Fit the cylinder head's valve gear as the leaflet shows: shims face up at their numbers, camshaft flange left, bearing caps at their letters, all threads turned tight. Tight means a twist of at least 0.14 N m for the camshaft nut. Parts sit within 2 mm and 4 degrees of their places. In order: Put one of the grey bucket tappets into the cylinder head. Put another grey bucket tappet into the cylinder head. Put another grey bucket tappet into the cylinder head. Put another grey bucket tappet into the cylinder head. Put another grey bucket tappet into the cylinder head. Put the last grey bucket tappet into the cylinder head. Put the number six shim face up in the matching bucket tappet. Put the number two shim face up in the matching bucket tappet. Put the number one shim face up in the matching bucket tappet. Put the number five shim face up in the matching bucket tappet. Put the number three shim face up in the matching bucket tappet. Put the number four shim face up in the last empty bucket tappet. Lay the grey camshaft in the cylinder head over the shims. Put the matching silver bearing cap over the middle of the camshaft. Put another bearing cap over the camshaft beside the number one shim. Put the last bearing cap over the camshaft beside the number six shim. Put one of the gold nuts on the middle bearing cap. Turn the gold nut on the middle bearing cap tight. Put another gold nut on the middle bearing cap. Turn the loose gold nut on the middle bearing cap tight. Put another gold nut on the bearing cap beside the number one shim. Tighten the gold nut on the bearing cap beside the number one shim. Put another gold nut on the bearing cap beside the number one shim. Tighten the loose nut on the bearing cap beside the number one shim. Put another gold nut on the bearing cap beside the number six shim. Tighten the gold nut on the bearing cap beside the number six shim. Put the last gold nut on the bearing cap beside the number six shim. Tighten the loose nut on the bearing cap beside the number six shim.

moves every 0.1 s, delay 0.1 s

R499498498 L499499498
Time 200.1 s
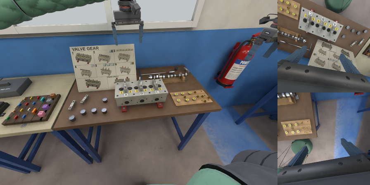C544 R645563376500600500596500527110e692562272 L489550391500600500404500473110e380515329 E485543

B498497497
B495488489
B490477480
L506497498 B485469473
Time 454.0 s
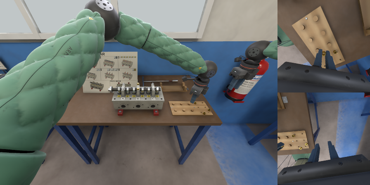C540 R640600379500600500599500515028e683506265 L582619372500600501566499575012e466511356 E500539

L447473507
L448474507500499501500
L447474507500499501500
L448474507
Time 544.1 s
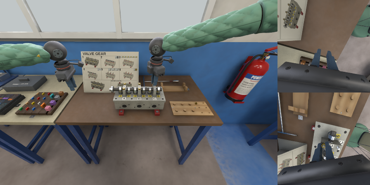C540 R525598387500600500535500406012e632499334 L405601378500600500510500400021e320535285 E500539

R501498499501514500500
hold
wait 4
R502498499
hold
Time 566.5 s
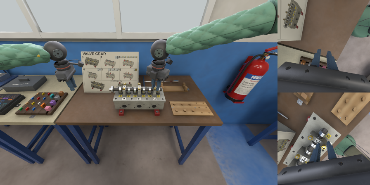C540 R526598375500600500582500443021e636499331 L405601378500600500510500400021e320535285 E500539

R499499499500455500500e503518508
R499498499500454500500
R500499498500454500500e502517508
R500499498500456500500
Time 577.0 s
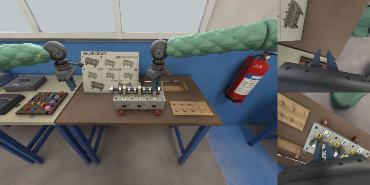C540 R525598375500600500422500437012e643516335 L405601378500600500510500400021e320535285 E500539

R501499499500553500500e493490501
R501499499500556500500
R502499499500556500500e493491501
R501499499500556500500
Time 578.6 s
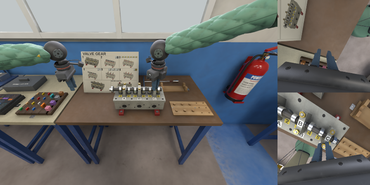C540 R526598375500600500579500561012e633492329 L405601378500600500510500400021e320535285 E500539

R502499499500556500500e496503505
R501499499500555500500e497503505
R501499499500557500500e496504506
R501499499500556500500e496504505
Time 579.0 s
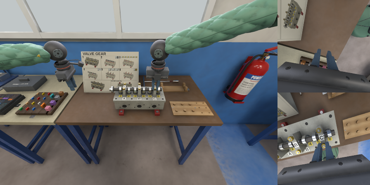C540 R526598375500600500599500485012e632491329 L405601378500600500510500400021e320535285 E500539

R501499499500555500500e497504505
R501499499500555500500e497504505
R501499499500556500500e497504505
R501499499500553501500e497504505
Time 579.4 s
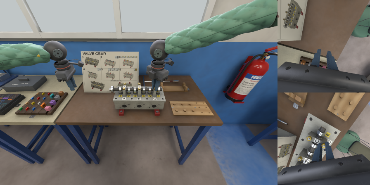C540 R526598375500600500558500418012e632491329 L405600378500600500510500400021e320535285 E500539

R501499499500533501500
R501499499500512500500
hold
hold
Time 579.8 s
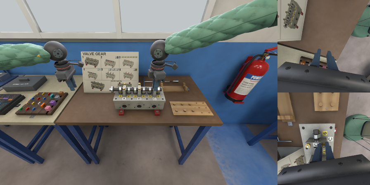C540 R526598375500600500521500402012e632491329 L405601378500600500510500400021e320535285 E500539

R501499499500500500510
R501499499500500500509
hold
hold
R501499499501496500500
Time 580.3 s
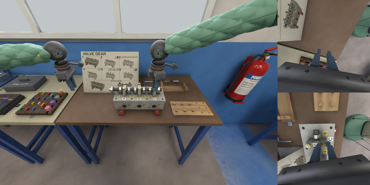C540 R526598375500600500521500402021e632491329 L405601378500600500510500400021e320535285 E500539

R501499499501478500500e503514507
R501499499500458500500
R502499499500447500500e508524509
R501499499500444500500
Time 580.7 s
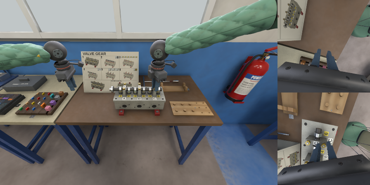C540 R526598375500600500549500413021e634494330 L405601378500600500510500400021e320535285 E500539

R501499499500444500500e506523509
R501498499500445500500
R501499499500445500500e505521508
R501499498500444500500
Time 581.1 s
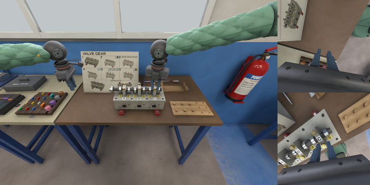C540 R526598375500600500597500475021e638501332 L405600378500600500510500400021e320535285 E500539

R501499498500443500500e503520508
R501498499500444500500
R501499499500444500500e502519508
R501499499500444500500
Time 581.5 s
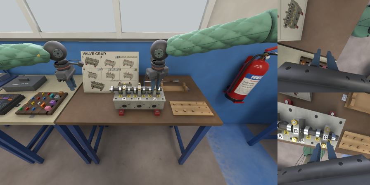C540 R526598375500600500585500553021e640508333 L405601378500600500510500400021e320535285 E500539

R501499499500443500500e501518507
R501499499501444500500
R501499499501444500500e501516506
R501499499500444500500
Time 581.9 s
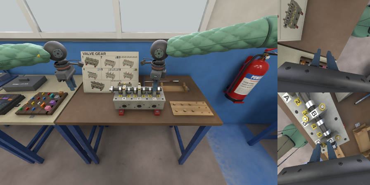C540 R526598375500600500521500598021e642513334 L405601378500600500510500400021e320535285 E500539

R501499499500444500500
R501499499500444500500
R501499499501444500500
R501499499501445500500e496501503
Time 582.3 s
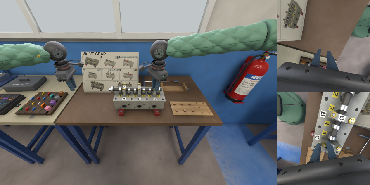C540 R526598375500600500443500582021e643516335 L405601378500600500510500400021e320535285 E500539

R501499499500444500500
R501498499500445500500
R501499499500444500500e495502504
R501499499500444500500
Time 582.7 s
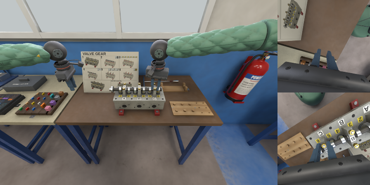C540 R526598375500600500401500517021e643516335 L405601378500600500510500400021e320535285 E500539

R501499499501444500500
R501499499501447500500e497503503
R501499499500466500500
R501498499500487500500
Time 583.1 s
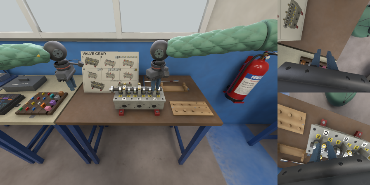C540 R526598375500600501419500442021e643516335 L405600378500600500510500400021e320535285 E500539

R501498499
R501499499500500500479
hold
hold
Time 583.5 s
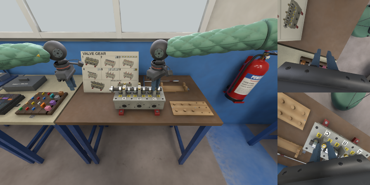C540 R526598375500600500426500433021e643516335 L405600378500600500510500400021e320535285 E500539

hold
hold
hold
R501498499500504500500
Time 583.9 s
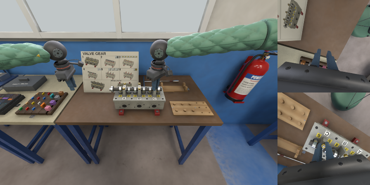C540 R526598375500600500426500433012e643516335 L405600378500600500510500400021e320535285 E500539

R501498499500523500500
R501498499500543500500e494493502
R501498499500555500500
R501498499500556500500e493490501
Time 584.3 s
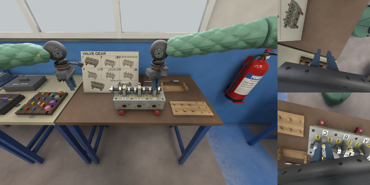C540 R526598375500600500405500468012e642514334 L405600378500600500510500400021e320535285 E500539

R501498499500556500500
R501498499500557500500e493490501
R502498499500556500500
R502498499500555500500e491489501
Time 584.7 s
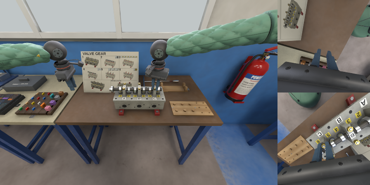C540 R525598375500600500412500548012e640508333 L405600378500600500510500400021e320535285 E500539

R502498499500555500500
R502498499500556500500e489487501
R501498499500557499500
R502498499500556499500e488487501
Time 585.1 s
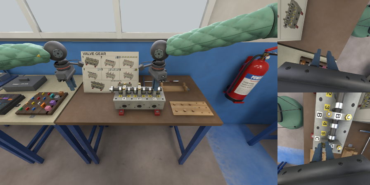C540 R526598375499600500474500597012e638502332 L405601378500600500510500400021e320535285 E500539

R501499499500555500500
R502498499500556500500
R502498499500556500500e487485500
R502498499500557500500e490492502
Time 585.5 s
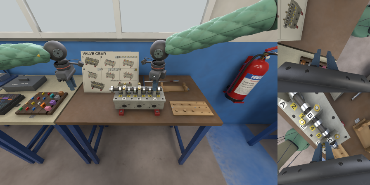C540 R526598375500600500552500586012e634494330 L405600378500600500510500400021e320535285 E500539

R502498499500556500500e495498503
R502498499500555500500e496502504
R501498499500556500500e497503505
R501498499500557501500e497504505
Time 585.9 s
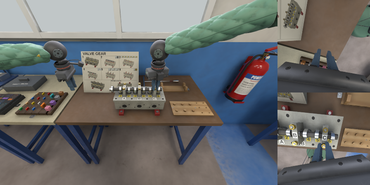C540 R526598375500600500598500522012e632491329 L405600378500600500510500400021e320534285 E500539

R501498499500557501500e498503504
R501498499500556500500e498503504
R501499499500557500500e497504505
R501499499500553500500e497504505
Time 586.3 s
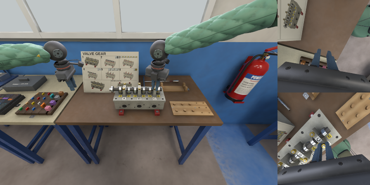C540 R526598375500600500583500444012e632491329 L405601378500600500510500400021e320535285 E500539

R501499499500535501500
hold
R501499499500503500500
hold
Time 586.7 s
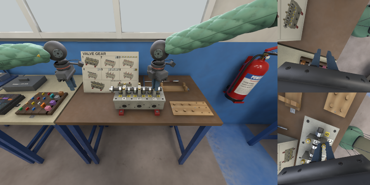C540 R526598375500600500554500416014e632491329 L405600378500600500510500400021e320535285 E500539

R501499499500501500510
R501499499500500500507
hold
hold
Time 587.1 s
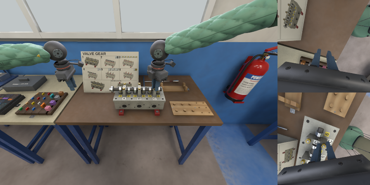C540 R526598375500600500554500416024e632491329 L405601378500600500510500400021e320535285 E500539

R501497498
R502488497
R505479495501498500500e505499495
R513473487501492500500e516499487
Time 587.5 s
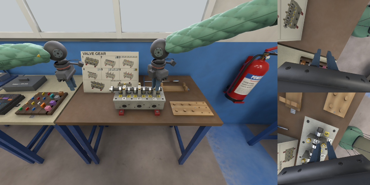C540 R526595374500600500554500416021e632490328 L405601378500600500510500400021e320535285 E500539

R523471477500487500519e526501480
R529470471500483500500
R531472469500481500500
R531472469499481500500
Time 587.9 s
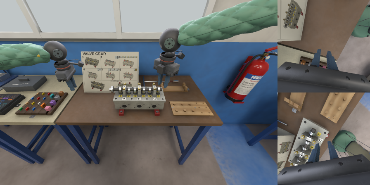C540 R535584365500600501570501428037e643489318 L405601378500600500510500400021e320535285 E500539

R530472469499481500500e533509470
R530472469500481500500e533512469
R529474471500482499500e530512471
R524479476499486499500
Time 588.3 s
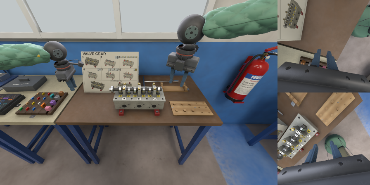C540 R547573353499600501586501450040e659492304 L405601379501600500510500400021e320535285 E500539

R517485483499490500500
R509492491
hold
hold
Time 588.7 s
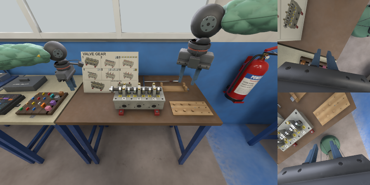C540 R553568348499600501592501461040e667495295 L405601379500600500510500400021e320535286 E500539

hold
R501499499500499500500
hold
R501499498500500500500
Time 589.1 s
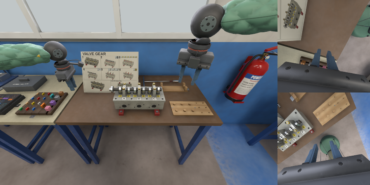C540 R553568348500600500592500461040e667495295 L405601379500600500510500400021e320535285 E500539

hold
hold
hold
hold
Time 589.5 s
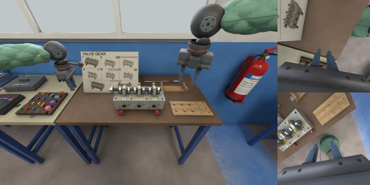C540 R553568347500600500592500461040e666494295 L405601379500600500510500400021e320535285 E500539

hold
hold
hold
hold
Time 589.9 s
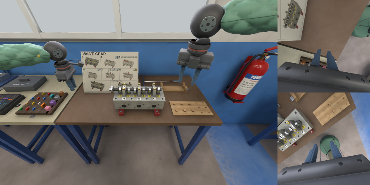C540 R553568347500600500592500461040e666494295 L405601379500600500510500400021e320535285 E500539

done
